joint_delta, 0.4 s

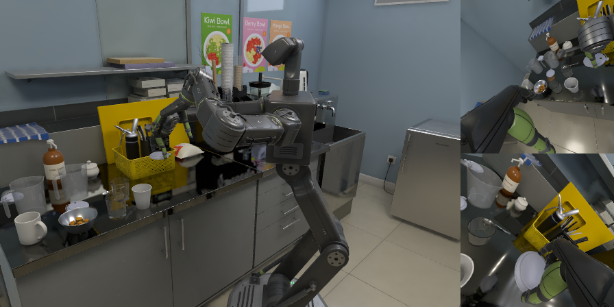R joints 81 8 -81 69 41 -100 90, 604 -59 202, -4 -8 -100, 81 -59 1, 57, tips 15 -2 125, 15 95 126, 6 44 66, -10 41 60, -22 41 54. L joints 108 62 -78 125 80 -91 62, 427 229 390, 0 0 -100, -100 0 0, 96, tips 15 12 123, 21 -106 124, 4 -106 125, -13 -107 122, -28 -104 102. Torso joints 476. Base. Camera 59 1273 707, 15 -93 -33, -99 -16 2

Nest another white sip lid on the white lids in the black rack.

R541670522720523511424486t500505500i500494501m500500500r500500500l500500500 L500499500500500500501500
